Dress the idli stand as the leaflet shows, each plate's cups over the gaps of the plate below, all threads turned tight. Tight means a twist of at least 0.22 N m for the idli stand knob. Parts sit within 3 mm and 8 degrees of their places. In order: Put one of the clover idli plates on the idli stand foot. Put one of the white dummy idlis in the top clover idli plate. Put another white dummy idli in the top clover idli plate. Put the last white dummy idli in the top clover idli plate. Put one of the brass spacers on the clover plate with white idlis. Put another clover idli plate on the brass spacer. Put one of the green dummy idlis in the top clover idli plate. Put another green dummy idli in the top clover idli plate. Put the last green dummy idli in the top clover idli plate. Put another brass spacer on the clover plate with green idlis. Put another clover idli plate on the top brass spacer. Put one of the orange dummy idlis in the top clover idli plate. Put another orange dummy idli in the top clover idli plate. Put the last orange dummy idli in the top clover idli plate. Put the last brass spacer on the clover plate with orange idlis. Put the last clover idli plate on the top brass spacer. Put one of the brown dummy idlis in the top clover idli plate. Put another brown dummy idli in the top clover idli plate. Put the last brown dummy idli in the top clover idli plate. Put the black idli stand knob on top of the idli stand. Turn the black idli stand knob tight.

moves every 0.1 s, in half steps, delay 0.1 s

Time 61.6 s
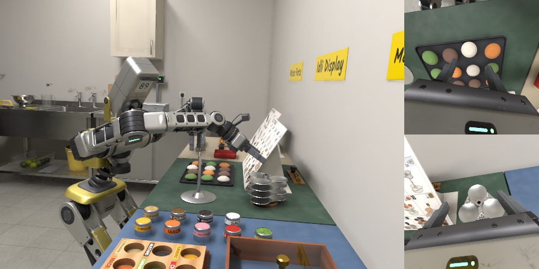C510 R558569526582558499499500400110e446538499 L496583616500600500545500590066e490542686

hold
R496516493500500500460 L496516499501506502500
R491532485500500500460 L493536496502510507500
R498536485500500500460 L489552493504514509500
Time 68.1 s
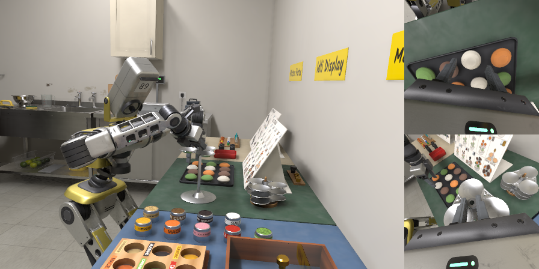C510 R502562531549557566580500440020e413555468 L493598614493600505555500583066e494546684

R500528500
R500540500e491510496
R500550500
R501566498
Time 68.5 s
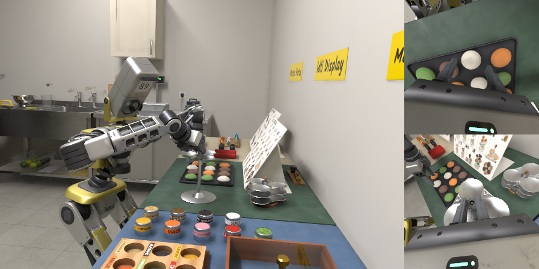C510 R502567532549557566580501440020e412557468 L493598614493600505555500583066e494546684

R501578498
R501584498
R501582498
R500576500
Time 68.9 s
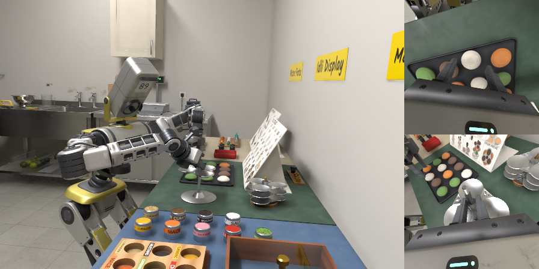C510 R502583531549557566580500440020e410564467 L493598614493600505555500583066e494546684

R500568500
R500548500
R498530499
R498514499
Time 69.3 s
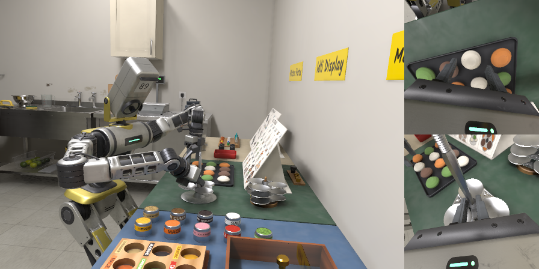C510 R502599531549557566580500440020e409571466 L493598614493600505555500583066e494546684

hold
R500500500
hold
R500500500500500500512
hold
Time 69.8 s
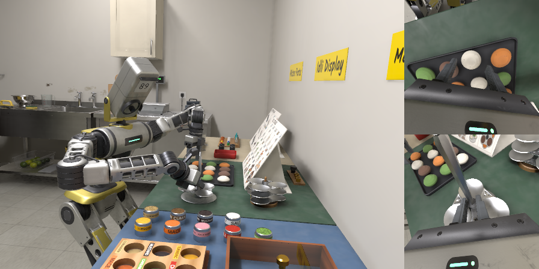C510 R502600531549557566580500440020e409571466 L493598614493600505555500583066e494546684

hold
hold
R499498498
R489486487
R480468472
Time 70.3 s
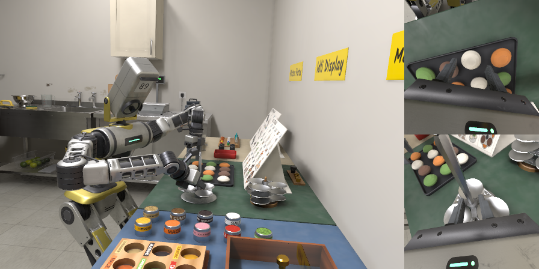C510 R502599531549557566580500440032e409571466 L493598614493600505555500583066e494546684

R474448456500502500500e461478490
R475434446e460470494
R484424442500504500500e470472496
R497418441500506500500 Le498494499
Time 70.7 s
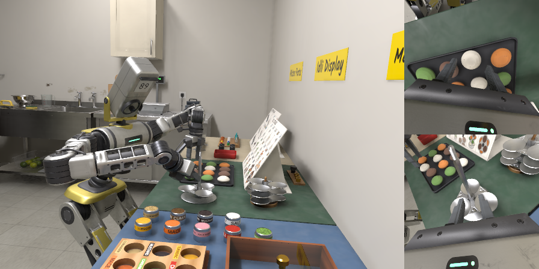C510 R497587521550557565579500439032e401567465 L493598614493600505555500583066e494546684

R503414443499506502500
R503412443498506499500
R503416443498508499500
R503414443500508500500
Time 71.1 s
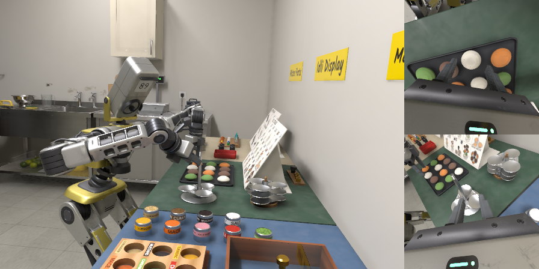C510 R497568508553558562576500435032e400560465 L493598614493600505555500583066e494545684

R503414443500506500500
R503414443500506500500
R503414443499508502500
R503414443499508502500
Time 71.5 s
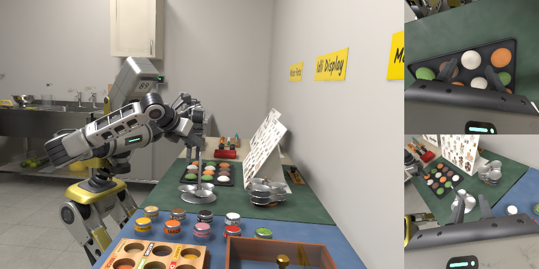C510 R497549495556558560573500431032e403554466 L493598614493600505555500583066e494545684

R503416443500508500500
R503416443498508499500 L500504500
R502418445498506499500 L498520499
R503426449500506500500 L498536499
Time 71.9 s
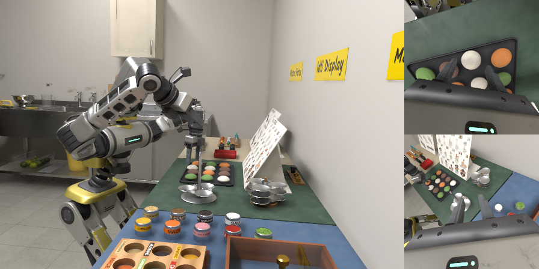C510 R497530482559558556569500428032e410544470 L493599614493600505555500583066e494545684

R504444460500506500500 L500540500
R503462474 L501534498
R502480486 L500518500
L500506500
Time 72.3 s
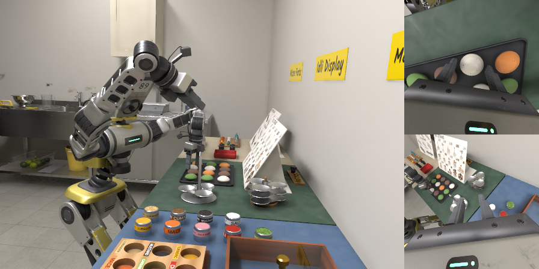C510 R498519475560558555567500426032e420533479 L493607614493600505555500583066e495548684

hold
hold
L500500500500500500494
hold
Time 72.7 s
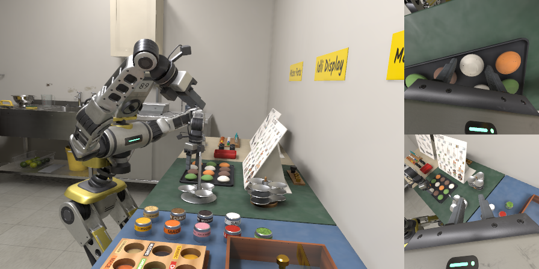C510 R498519475560558554567500426032e421532480 L493607614493600505555500583066e495548684

hold
L500500500500500500494
hold
L500500500500500500494
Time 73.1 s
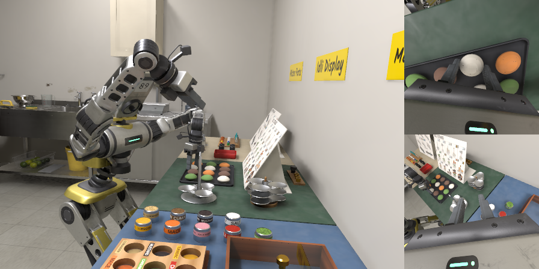C510 R498519475560558554567500426032e421532480 L493607614493600505555500583054e495548684

hold
L500500500500500500494
L500496500
L500476500
L502456494
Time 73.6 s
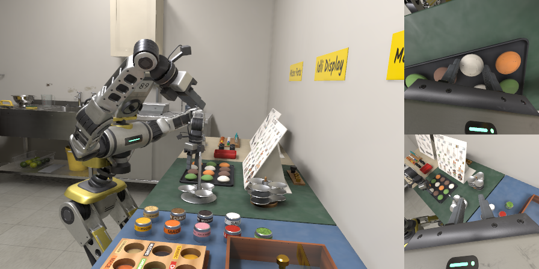C510 R498519475560558554567500426032e421532480 L493607614493600505555500583053e495548684

L510450470e508462469
L521456442500498500500
L528472418500496500500
L531490407500496500500
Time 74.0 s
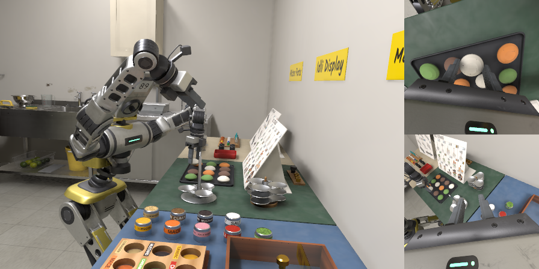C510 R498519475560558554567500426032e421532481 L495597608493600505555500584053e497541677

L533498403500496500500
L534498401498496499500e525478403
L534498401498496499500e517482403
L534498401e513490404
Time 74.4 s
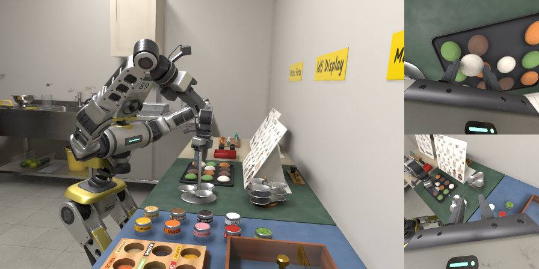C510 R498519475560558554567500426032e421532480 L503595584492600505552500585053e505534651

L533498403498496499500
L533496403498496499500
L534498401500496500500
L534498401501496498500
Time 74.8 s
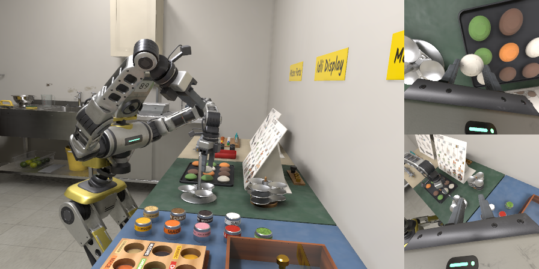C510 R498519475560558554567500426032e421532480 L510595565492600504550500587053e506534635

L534498401499496498500
L528498402
L513498402498496499500
L495498401501496498500
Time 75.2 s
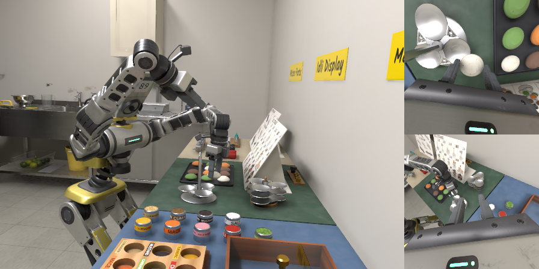C510 R498519475560558554567500426032e421532480 L516594544492600504548500588053e503539611

L470498408501496498500
L451504419499496498500
L454520445498496499500
L467536469
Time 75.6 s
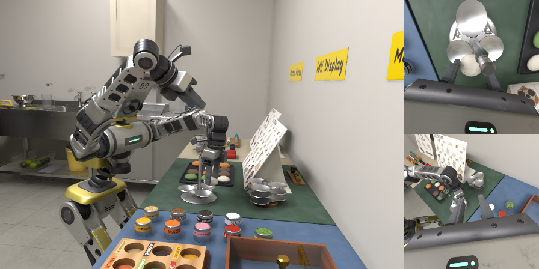C510 R498519475560558554567500426032e421532480 L510594524492600504545500589053e492545590

L483538485500498500500
L495530497
L500514500e500498500
hold
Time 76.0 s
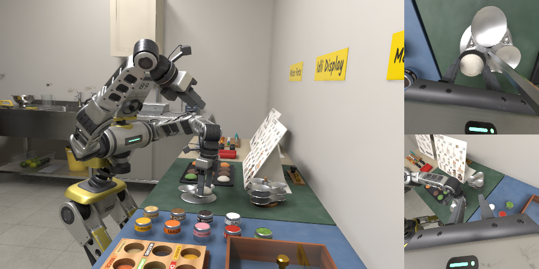C510 R498519475560558554567500426032e421532480 L506602519492600504544500590053e490548587

hold
hold
L500500500500500500513
hold
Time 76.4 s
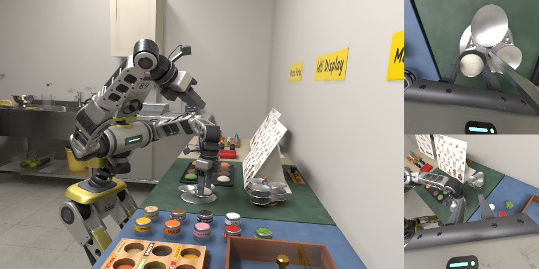C510 R498519475560558554567500426032e421532480 L506602519492600504544500590053e490548587

hold
hold
L499496502
L501476502
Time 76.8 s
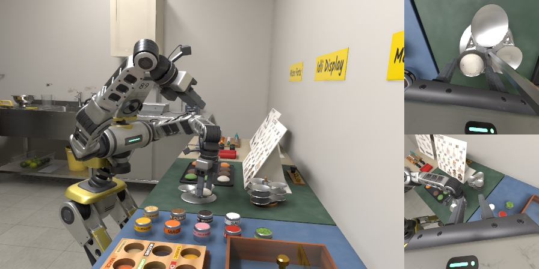C510 R498519475560558554567500426032e421532480 L506602519492600504544500590066e490548587

L506456508500498500500
L525462531500488500500
L545478564500476500500
L543490588500468500500
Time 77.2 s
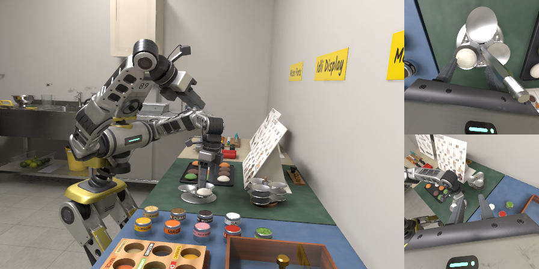C510 R498519475560558554567500426032e421532480 L511594526492600503535500594066e495542594

L525498602500466500500
L512502606500468500500e541464618
L503502608499468502500
L499502607501468502500
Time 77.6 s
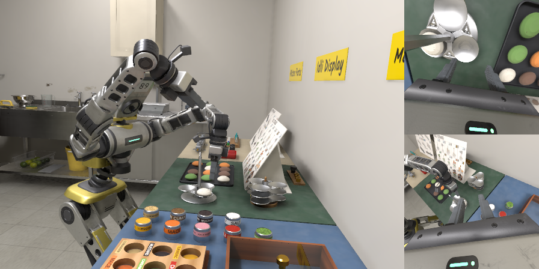C510 R498519475560558554567500426032e421532480 L515594546492600500514501599066e503537613

L498502609502470501500
L500502610502470501500e500484610
L501502608502468501500
L499502607502468501500
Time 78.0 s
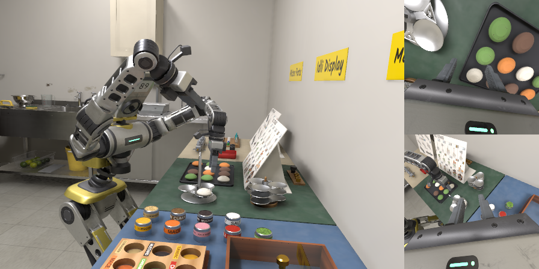C510 R498519475560558554567500426032e421532480 L515594570492600499489501599066e505532639

L501502608500470500500
L501502608499470502500e474512607
L501502608501468502500
L500502603502470501500
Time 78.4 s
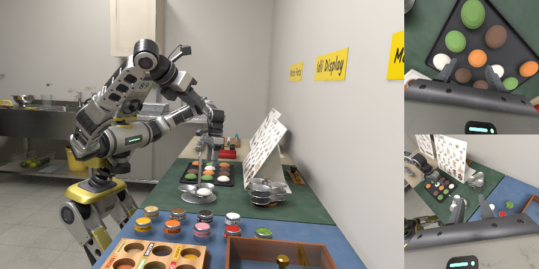C510 R498519475560558554567500426032e421532480 L514595594492600496466501594066e501534663

L500506595502472501500
L500514570502480501500
L502520542502488501500e489536534
L502514517
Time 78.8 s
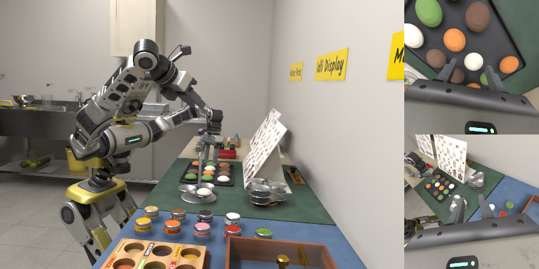C510 R498519475560558554567500426032e421532480 L514597612493600495450501586066e494541682

L501506504
hold
hold
L500518500
L500538500
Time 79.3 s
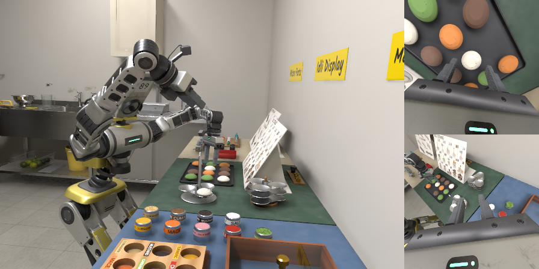C510 R498519475560558554567500426032e421532481 L514598613492600495449500586066e494544683

L500542500
L500534500
L500518500
hold
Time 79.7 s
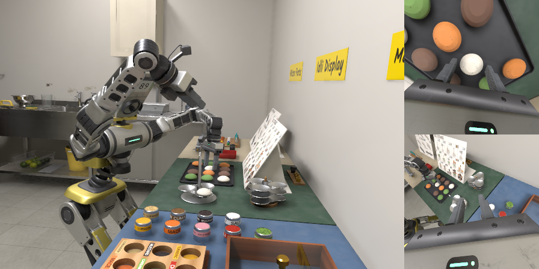C510 R498519475560558554567500426032e421532481 L514606613492600495449500586066e495547684

L500500500
hold
L500500500500500500494
hold
hold
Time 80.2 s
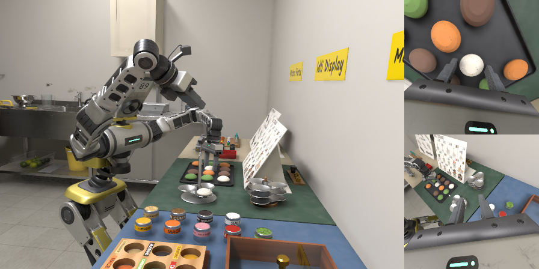C510 R498519475560558554567500426032e421532481 L514607613492600495449500586060e495547684

L500500500500500500494
hold
L500500500500500500494
hold
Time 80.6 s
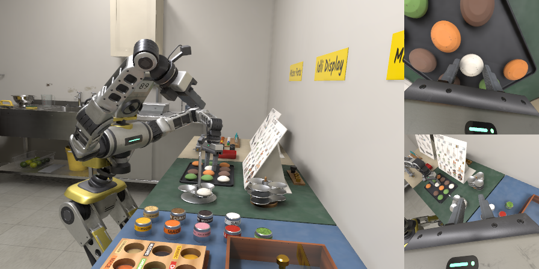C510 R498519475560558554567500426032e421532481 L514607613492600495449500586051e495547684

L500500500500500500494
hold
hold
L500496500
L500476500
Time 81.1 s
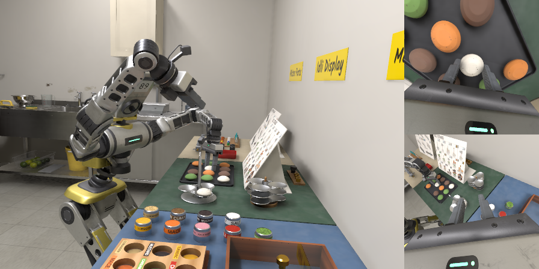C510 R498519475560558554567500426032e421532481 L514607613492600495449500586051e495547684

L500454494500498500500
L497450464500490500500
L493456430500480500500e521450442
L491474407500474500500e527444420
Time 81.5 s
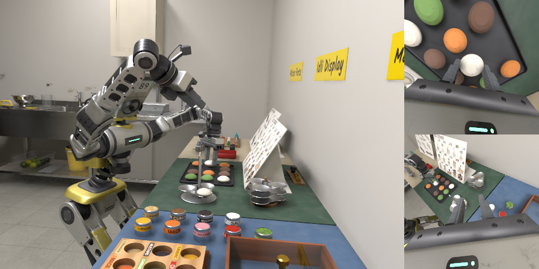C510 R498519475560558554567500426032e421532480 L514597605493600495442500582051e497541677

L490490396500472500500
L491496392500470500500
L491496390498470499500
L489498392498470499500e512474400
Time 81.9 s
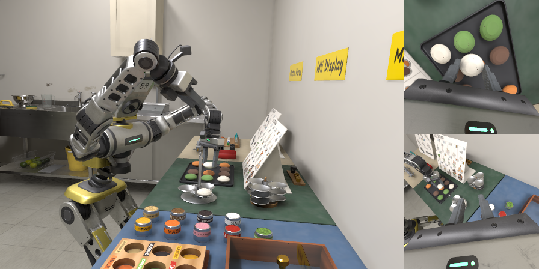C510 R498519475560558554567500426032e421532480 L512595585494600495427499569051e502534662

L489496392498470499500e504476398
L491496392498470499500e500484397
L491496392498470499500e496490398
L490496394500470500500e487496398
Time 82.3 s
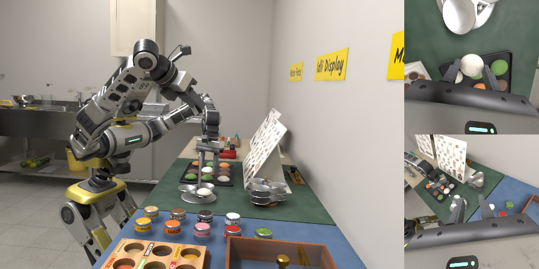C510 R498519475560558554567500426032e421532480 L510595561496600493414500551051e503529639

L490500396500472500500e483502400
L493516417498476499500
L496532443498484499500
L499536473498492499500
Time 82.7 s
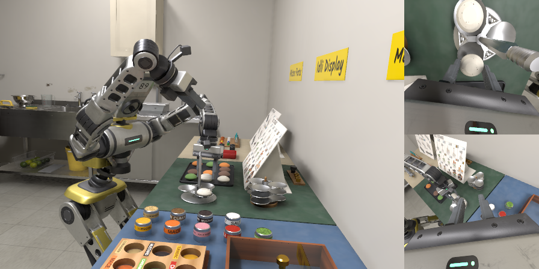C510 R498519475560558554567500426032e421532480 L508598540497600492405500532051e500530615

L500530492
L502516501
hold
hold
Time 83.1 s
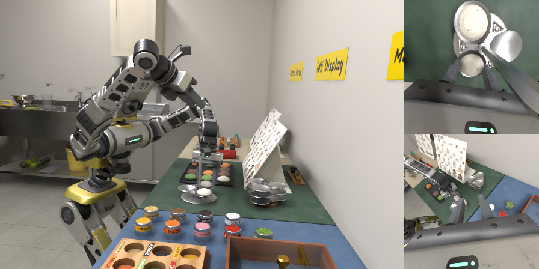C510 R498519475560558554567500426032e421532480 L508602539497600492405500531051e501532614

hold
L500500500500500500515
hold
hold
hold
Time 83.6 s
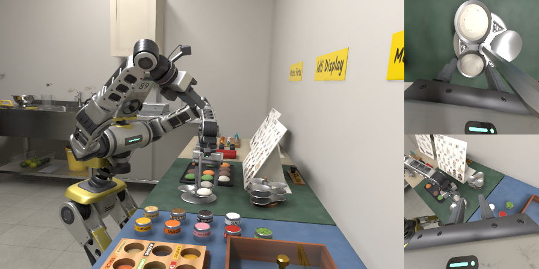C510 R498519475560558554567500426032e421532480 L508602539497600492405500531066e501532614

L499488502
L499466502
L506458510500492500500
L516470527500478500500
